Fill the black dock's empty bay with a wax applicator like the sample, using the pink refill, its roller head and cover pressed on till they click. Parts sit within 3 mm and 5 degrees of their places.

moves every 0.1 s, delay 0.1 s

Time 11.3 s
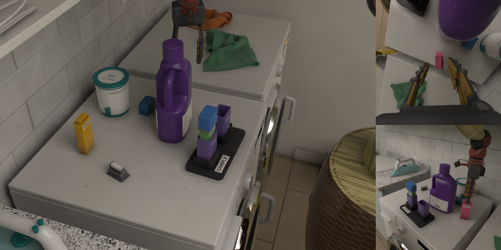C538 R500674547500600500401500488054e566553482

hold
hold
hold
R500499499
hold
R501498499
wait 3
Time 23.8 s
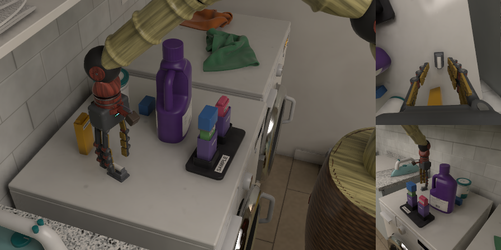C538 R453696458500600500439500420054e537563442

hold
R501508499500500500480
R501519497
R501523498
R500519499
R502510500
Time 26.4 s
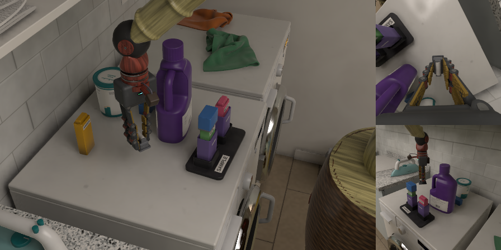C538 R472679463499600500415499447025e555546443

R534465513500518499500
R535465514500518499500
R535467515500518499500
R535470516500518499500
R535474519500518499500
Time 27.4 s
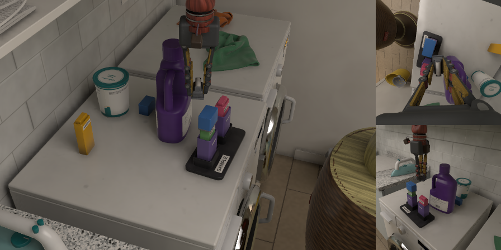C538 R510655483499600500401499513025e589528443

R532510528500517499500
R530515526501516499500
R525517521501513500500
R518516515501509500500
R510512509501505500500
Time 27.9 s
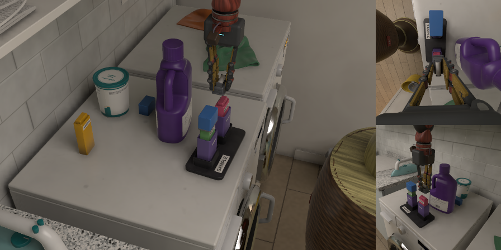C538 R524663495500600500408500539025e591529447

R504507504
R502502501
hold
R502498500500500500500
hold
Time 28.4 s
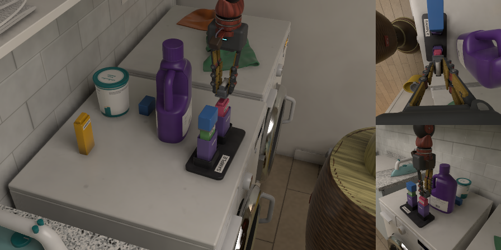C538 R525666496500600500408500540025e591530448

hold
hold
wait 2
R499502495
R497505492
R498507494500501500500
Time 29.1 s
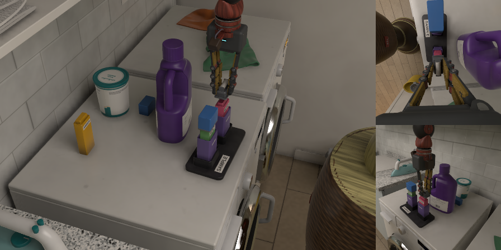C538 R524667494500600500408500540025e590530448

R500508497
R501508499
R502507500
R502507500
R502510500
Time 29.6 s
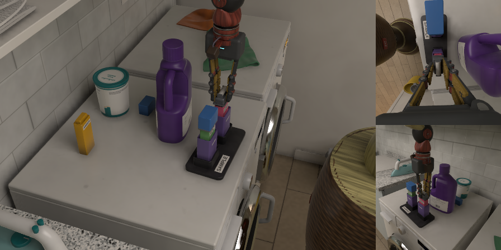C538 R523671494500600500409500541025e588531449

R501513500
R501515500
R502512500
hold
hold
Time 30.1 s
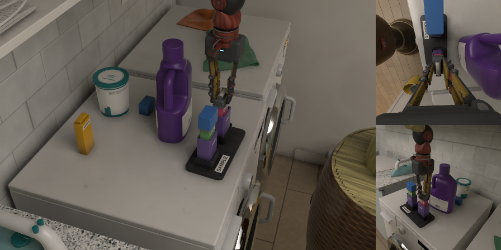C538 R523672494500600500409500541025e586532450

R502507500
R502501500
R502497500
R503494499
R503493499
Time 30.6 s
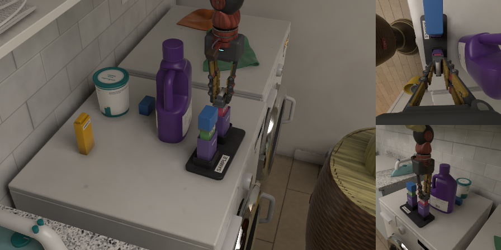C538 R523672494501600500409500541025e587532450

hold
hold
hold
R501500501
R501502500
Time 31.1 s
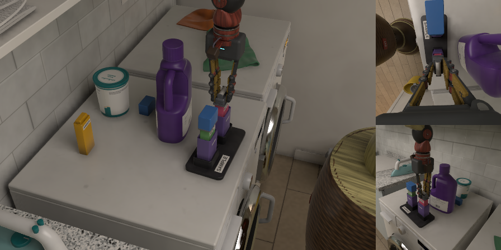C538 R523671494500600500409500541025e588531449

R501502500
R501501500500500500519
R502500500
hold
hold
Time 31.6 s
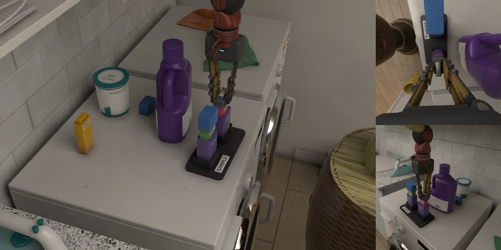C538 R523672494500600500409500541025e587532450

hold
hold
hold
hold
hold
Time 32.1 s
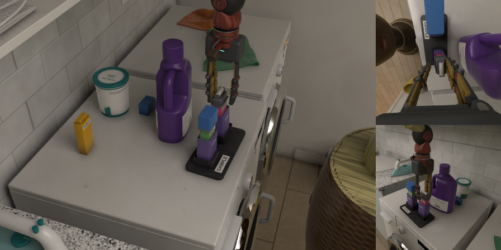C538 R523672494500600500409500541044e587532450

hold
R501495500500500500540
R501491501
R503483505500501500500
R505478511500504500500
R507479521500509500500
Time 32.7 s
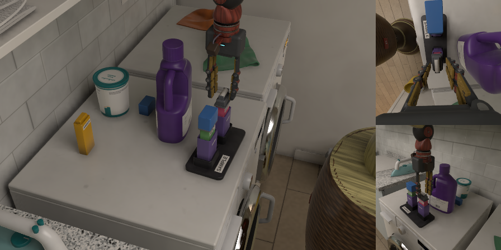C538 R524666496500600500410500543045e590530448

R509486532500513500500
R508495540500515500500
R506502544500517500500
R503506544500518500500
R499507543501518500500
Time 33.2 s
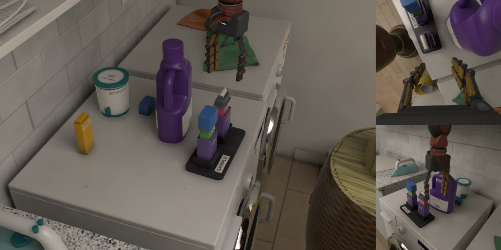C538 R527664517500600499426501568084e588533459

R493508542501518500500
R488509542501518500500
R481511540501519500500
R475512538501519500500
R468512535502518501500
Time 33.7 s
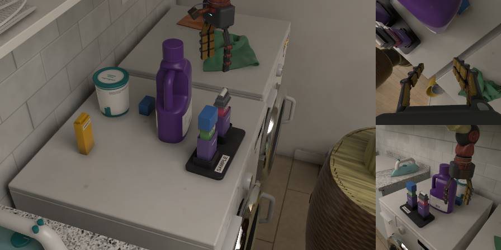C538 R518670540501600499454501589084e577544475

R464512531502518501500
R460511525501518501500
R457512519501518501500
R456513511501518501500
R456512503501518501500
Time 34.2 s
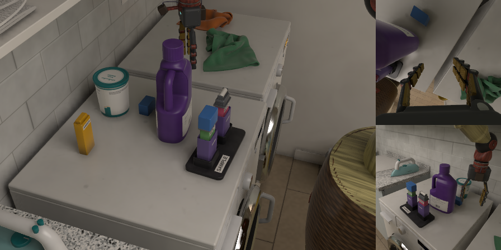C538 R497678553501600499487501599084e562560487

R458511493502518501500
R461512484502518501500
R465513475501518501500
R469514469500517501500
R474517464500516501500
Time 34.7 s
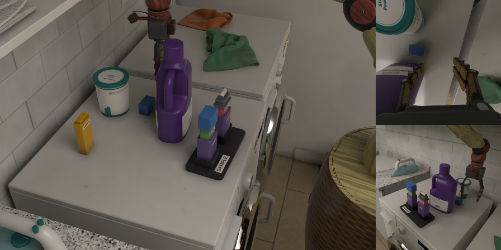C538 R476686544501600500521500598084e550570484

R479518464501514501500
R485518470501511501500
R491517478500507501500
R497513488499503501500
R499506496499501501500
